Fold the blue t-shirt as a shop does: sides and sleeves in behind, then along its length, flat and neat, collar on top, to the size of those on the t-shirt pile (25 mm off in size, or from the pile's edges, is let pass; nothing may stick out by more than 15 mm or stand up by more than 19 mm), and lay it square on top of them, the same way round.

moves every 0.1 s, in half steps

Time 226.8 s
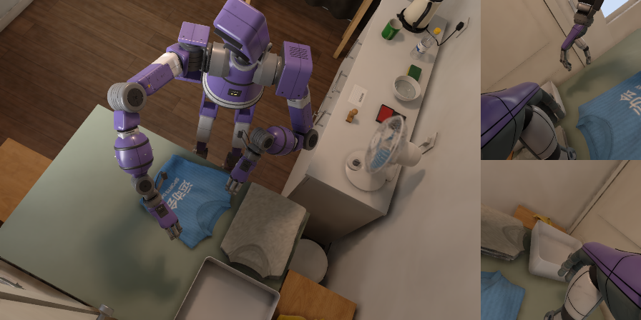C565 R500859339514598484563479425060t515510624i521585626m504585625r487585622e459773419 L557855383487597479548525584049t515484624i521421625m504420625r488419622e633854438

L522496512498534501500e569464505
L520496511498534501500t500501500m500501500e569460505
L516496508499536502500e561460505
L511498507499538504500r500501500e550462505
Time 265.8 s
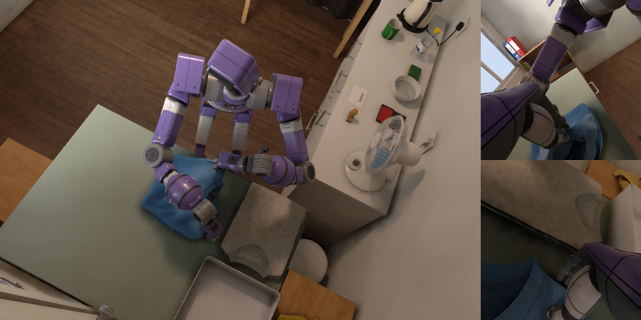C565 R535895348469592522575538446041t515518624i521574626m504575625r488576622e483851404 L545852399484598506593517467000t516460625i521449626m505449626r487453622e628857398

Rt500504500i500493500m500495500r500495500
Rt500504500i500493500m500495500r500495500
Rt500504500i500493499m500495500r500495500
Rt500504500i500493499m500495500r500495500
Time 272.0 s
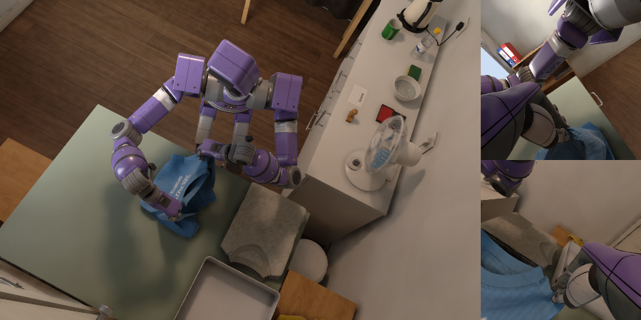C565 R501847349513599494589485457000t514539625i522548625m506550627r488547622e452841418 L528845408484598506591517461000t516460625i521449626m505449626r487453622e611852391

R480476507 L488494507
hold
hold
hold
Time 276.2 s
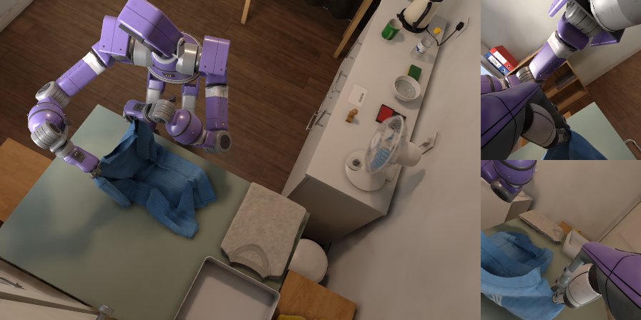C565 R429845383515599493589483457000t514539625i522549625m506550627r488547622e381840453 L457844442484598507590517461000t516460625i521449626m505449626r487453622e539851424

hold
hold
hold
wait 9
R500498500 L500498500
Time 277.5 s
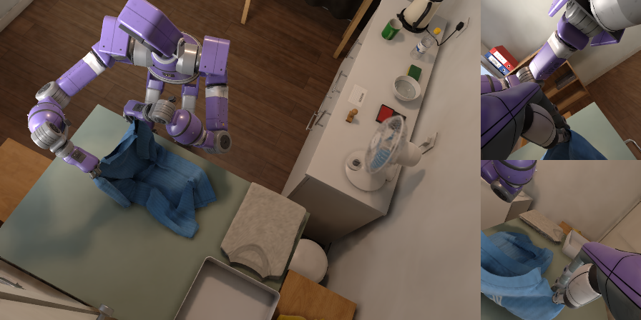C565 R429845383515599493589483457000t514539625i522549625m506550627r488547622e381840453 L457844442484598507590517461000t516460625i521449626m505449626r487453622e539851424

R500488500e505494497 L500490500e502486501
R500474500e509484496 L500476500e504470501
R500458500498500499500e511470497 L500460500498500499500e506454502
R501448502e513460497 L499450502e505444503
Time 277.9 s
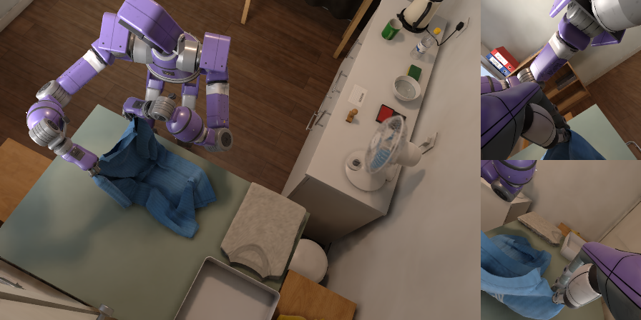C565 R429838383516598492589483458000t514539625i522549625m506550627r488547622e382837452 L457838442484599506590517460000t516460625i521449626m505449626r487453622e540846424

R499440502e513452497 L499442502e505438505
R499444502499500502500e513450499 L500446500500500500500e506442508
R500448500e510450501 L502450501e506446508
R500452500498500499500e509452504 L500456500e508448510
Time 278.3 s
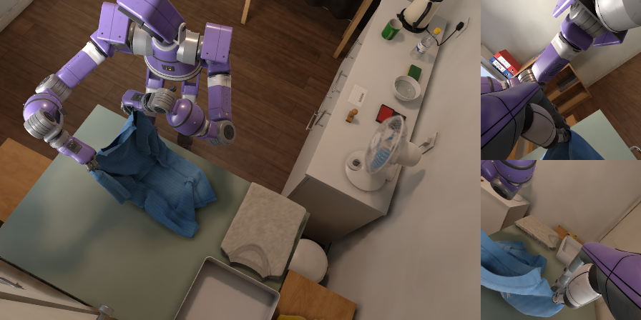C565 R429826383515599492589483458000t514539625i522549625m506550627r488547622e385827452 L457826442484599506590517460000t516460625i521449626m505449626r487453622e540833425

R502456501e509454506 L500458500498500499500e509450515
R500454500e511450507 L500456500e509448515
R500456500e513450507 L499456502e508448517
R499458502e514450508 L499456502e508450519
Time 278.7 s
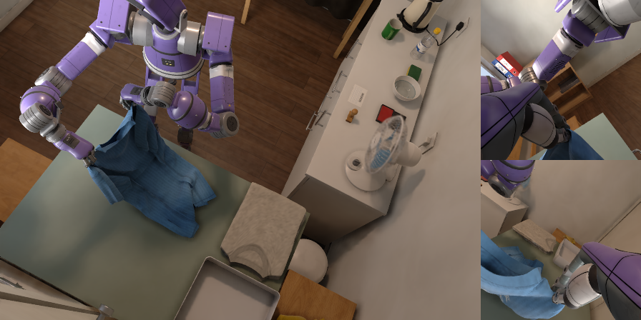C565 R429816383515598491589482458000t514539625i522549625m506550627r488547622e387816453 L457817442484599505590516460000t515460625i521449626m505449626r487453622e542822428

R499458502e516448510 L499458502e509450523
R500458500e518446511 L500458500e508448525
R501468498e522450512 L501466498502500501500e509454529
R501486498502500501500e525456515 L501478498e510462534
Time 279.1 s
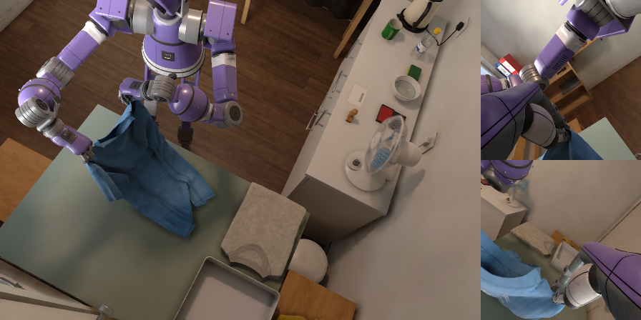C565 R429809384516598491589482458000t514539625i522549625m506550627r488547622e391805456 L457809442484599506590517460000t516460625i521449626m505449626r487453622e543811433

R499502498504500501500e520476509 L501494498502500501500e506482524
R499510498 L501504498
L501506498502500499500
R500492500 L498494499
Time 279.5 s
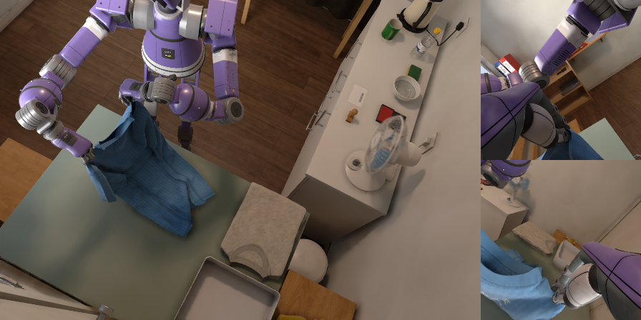C565 R429810383515599493589484458000t514539625i522549625m506550627r488547622e394803457 L457810441484598507590517460000t516460625i521449626m505449626r487453622e544810436

hold
hold
hold
hold
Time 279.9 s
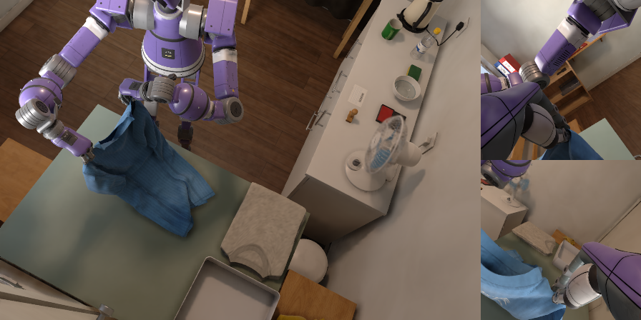C565 R429810383515599493589483458000t514539625i522549625m506550627r488547622e394803457 L457810442484599507590517460000t516460625i521449626m505449626r487453622e544809436

hold
hold
hold
hold
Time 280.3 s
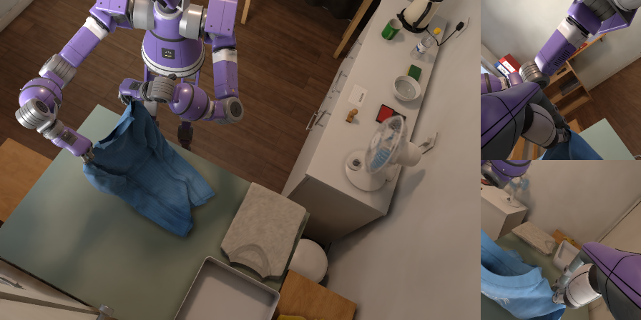C565 R429810383515599493589483458000t514539625i522549625m506550627r488547622e394803457 L457809442484599507590517460000t516460625i521449626m505449626r487453622e544809436

hold
hold
hold
hold
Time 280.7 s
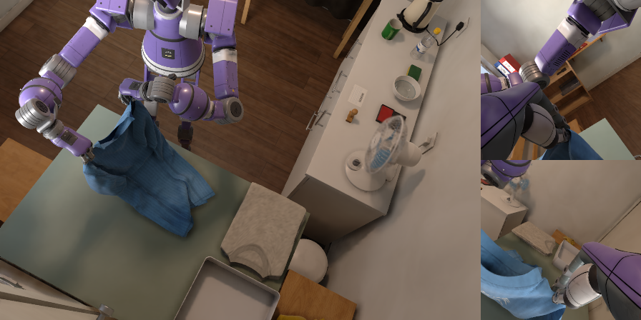C565 R429810383515599493589483458000t514539625i522549625m506550627r488547622e394803457 L457809442484599507590517460000t516460625i521449626m505449626r487453622e544809436

hold
hold
hold
hold
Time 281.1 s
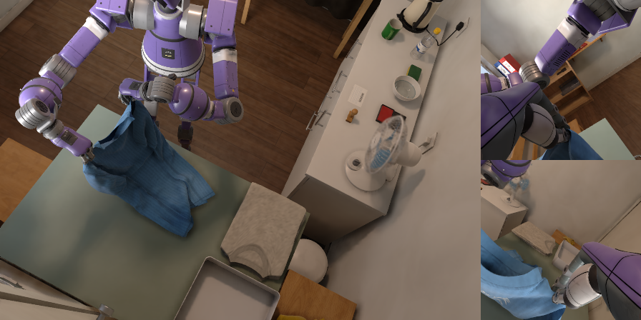C565 R429810383515599493589483458000t514539625i522549625m506550627r488547622e394803457 L457809442484599507590517460000t516460625i521449626m505449626r487453622e544809436

hold
hold
hold
hold
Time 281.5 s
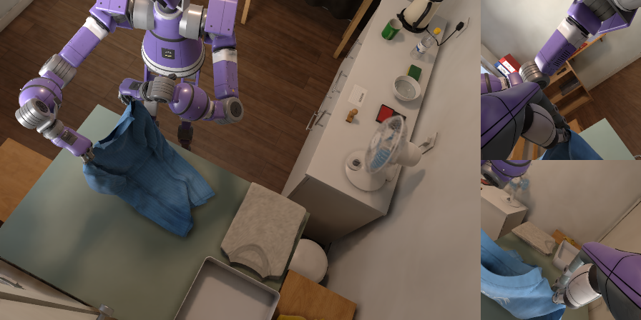C565 R429810383515599493589483458000t514539625i522549625m506550627r488547622e394803457 L457809442484599507590517460000t516460625i521449626m505449626r487453622e544809436

hold
hold
hold
hold
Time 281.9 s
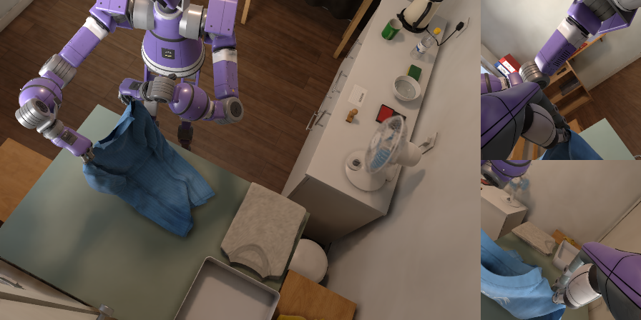C565 R429810383515599493589483458000t514539625i522549625m506550627r488547622e394803457 L457809442484599507590517460000t516460625i521449626m505449626r487453622e544809436

hold
hold
hold
hold
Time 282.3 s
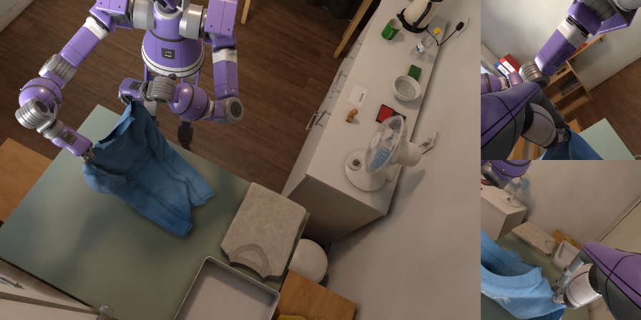C565 R429810383515599493589483458000t514539625i522549625m506550627r488547622e394803457 L457809442484599507590517460000t516460625i521449626m505449626r487453622e544809436

hold
hold
hold
R507486496499502498500 L507486496501498502500
R514470493497504495500 L516472494501496504500
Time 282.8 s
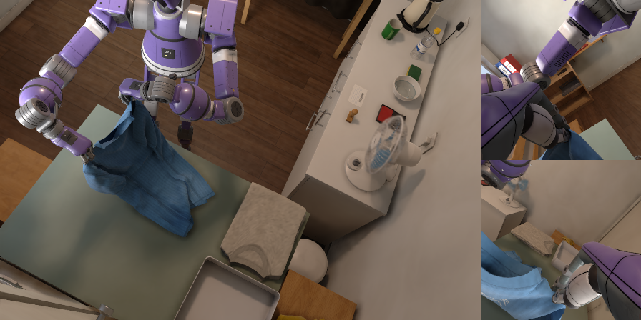C565 R430808383516598492588482457000t514539625i522549625m506550627r488547622e394803457 L458808441483598507590518461000t516460625i521449626m505449626r487453622e544809436

R519458490495504495500 L523460491501496504500
R521454491495506495500 L523456490501496504500
R523450490496506493500 L526448486502496507500
R526444488496506493500 L528446487502494507500
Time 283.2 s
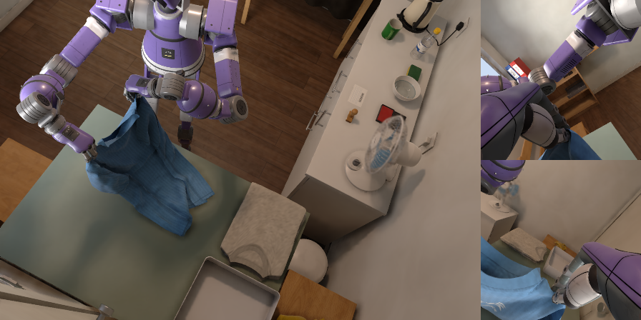C565 R434798381520597489586477454000t514539625i522549625m506549627r488547622e396799454 L463798439479597507591523464000t516460625i521449626m505449626r487453622e548805435

R531440485494508492500 L531440485502494507500
R533434486492508492500 L533436484502494507500
R533432486492508490500 L536432482502494507500
R533430484492508490500 L538430483502492509500
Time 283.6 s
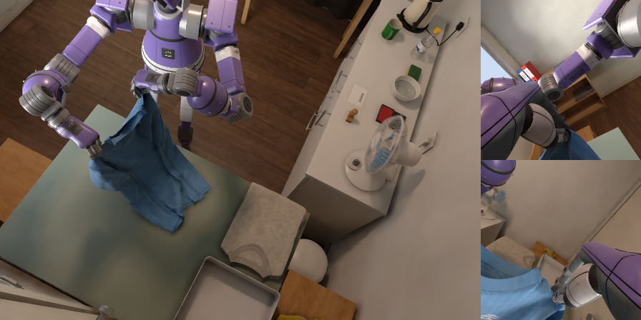C565 R441784377526595483581469450000t514539625i522548625m506549627r488547622e399794451 L470784435473596508591528469000t516460625i521449626m505449626r487453622e551799434

R533430484492510490500 L538430483504492509500
R535428484492510490500 L538428483504492509500
R536426482492510490500 L538428483502494509500
R536424482492508490500 L538426481502494509500
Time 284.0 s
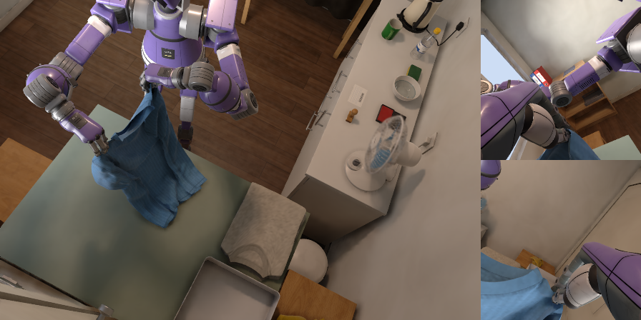C565 R449769373531592476575461447000t514539625i522548625m506549627r488547622e404786447 L478769432466594508590535474000t516460625i521449626m505449626r487453622e555792434

R538426483492508490500 L538426481502492509500
R535428484492510490500 L538428483502492507500
R535428484492510492500 L538430483502492507500
R533430484492510492500 L538430483502492509500
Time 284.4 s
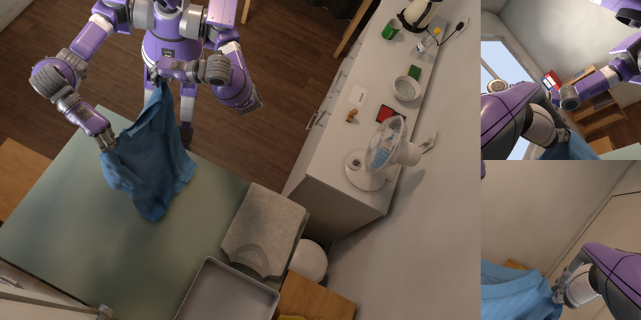C565 R457753370535588469569453444000t514539625i522548625m506549627r488547622e410777445 L485754428460592507589540480000t516460625i521449626m505449626r487453622e557784434

R533434486492508490500 L535434484504494509500
R533436486492508490500 L533436484502494509500
R531438485492508492500 L531438485502494507500
R526442486494508492500 L530442487502494507500
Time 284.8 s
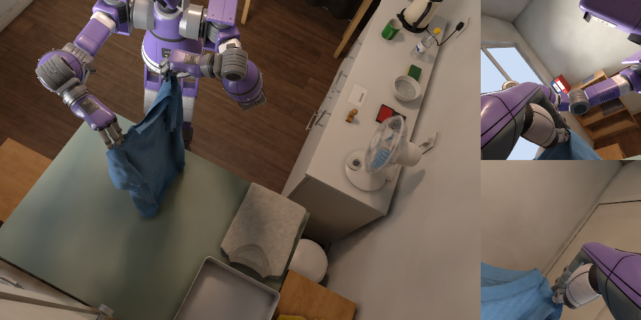C565 R463740366539584463562446443000t514539625i522548625m506549626r488547622e416768444 L492740425455589507588546485000t516460625i521449626m505449626r487453622e559776435

R525448490494506492500 L526450488502494507500
R523452490493506494500 L524454488500494506500
R519460490495506495500 L521460489501496504500
R517466492497504495500 L519466492501496504500
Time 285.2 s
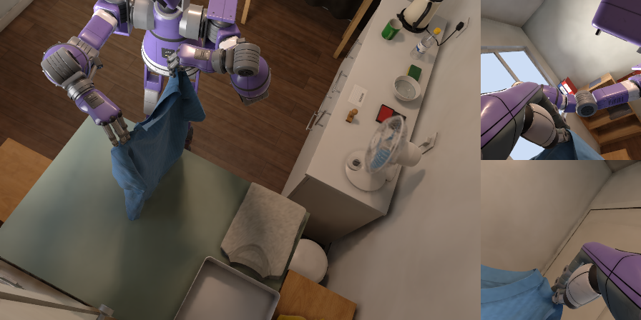C565 R468730364541581459557442442000t514539625i522548625m506549626r488547622e422760444 L497731422451587507586550488000t516460625i521449626m505449626r487453622e559769436

R509480496 L509480496
R502492499498502499500
hold
hold
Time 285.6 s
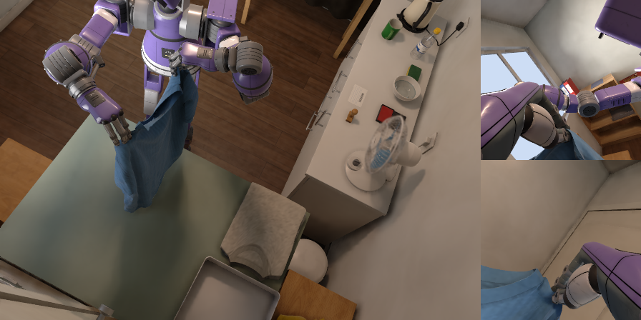C565 R469729363541581458556441442000t514539625i522548625m506549626r488547622e423758445 L498729422450586506586550489000t516460625i521449626m505449626r487453622e559767436

hold
hold
hold
hold
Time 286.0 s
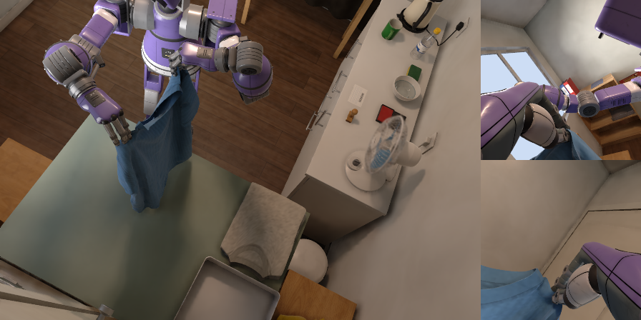C565 R469729363541581458556441442000t514539625i522548625m506549626r488547622e423759445 L498729422450586506586550489000t516460625i521449626m505449626r487453622e559767436

hold
hold
hold
hold
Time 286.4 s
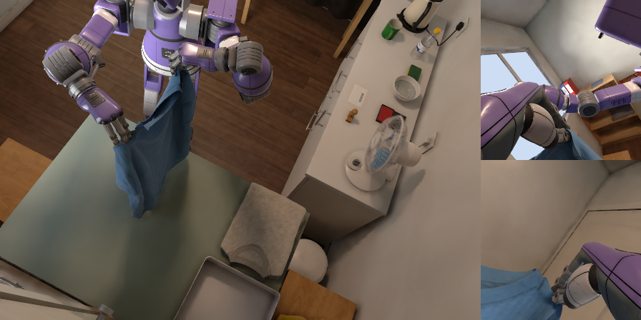C565 R469729363541581458556441442000t514539625i522548625m506549626r488547622e423759445 L498729422450586506586550489000t516460625i521449626m505449626r487453622e559767436

hold
hold
B500501500
B501503500
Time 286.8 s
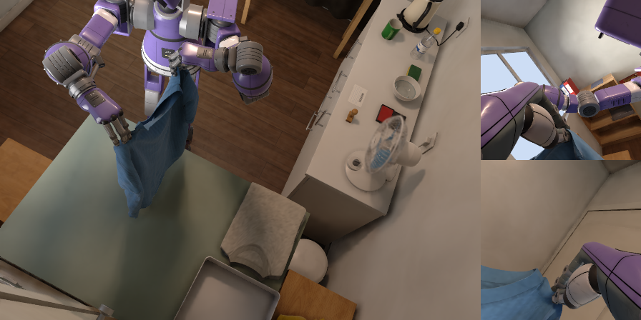C565 R469729363541581458556441442000t514539625i522548625m506549626r488547622e423759445 L498729422450586506586550489000t516460625i521449626m505449626r487453622e559767436

B503507500
B506512500
B508518500
B510522500
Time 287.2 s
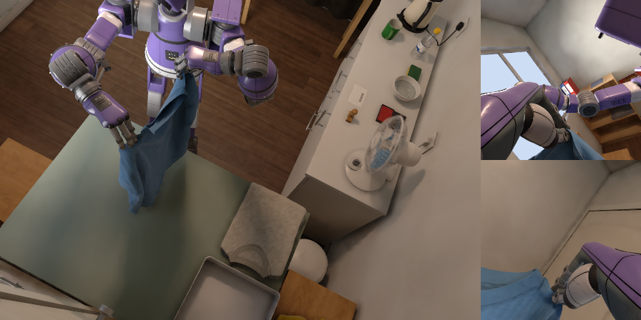C565 R474729360541581458556441442000t514539625i522548625m506549626r488547622e427759442 L503729419450587506586550489000t516460625i521449626m505449626r487453622e563767433

R504500499 B511526500
B512529500
B514532500
B515534501
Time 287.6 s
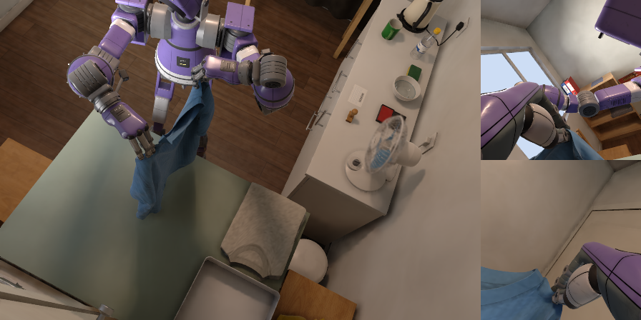C565 R486729354541581457556441442000t514539625i522548625m506549626r488547622e439759436 L515729412450586506586550489000t516460625i521449626m505449626r487453622e575767427

B516537501
B516538500
B516538500
B517539500
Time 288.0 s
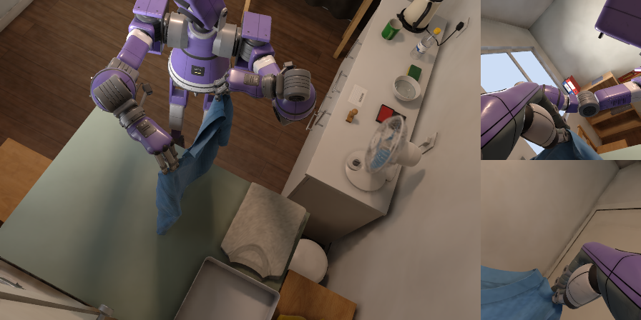C565 R502729345541581458557441442000t514539625i522548625m506549626r488547622e454759427 L531729404450586506586550489000t516460625i521449626m505449626r487453622e590767419

B517538500
B516537500
B515536500
B514533500
